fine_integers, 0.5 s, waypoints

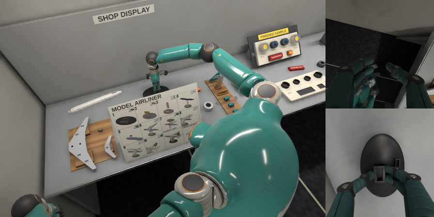R 598 -191 29, -3 1 -100, -84 54 3, 19, tips 0 -18 145, 12 17 146, -12 17 146. L 359 575 101, -5 2 -100, 94 -33 -6, 25, tips 0 22 145, 12 -21 147, -12 -21 147. Base. Camera -3 392 930, 41 -44 -80, -76 -65 -3
59823,-19079,2902,15001,-27409,-386,1878,0,-1849,14512,1151,1745,14616,-1152,1733,14613,35869,57541,10107,-25252,-17857,476,2545,0,2189,14537,1152,-2066,14667,-1151,-2066,14667,0,0,0

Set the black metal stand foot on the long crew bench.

59766,-19073,4674,15004,-27403,-404,315,0,1684,12361,1152,-1091,13264,-1151,-1103,13261,35877,57530,10167,-25253,-17860,468,2543,0,2163,14610,1152,-2098,14701,-1151,-2099,14701,5,0,0
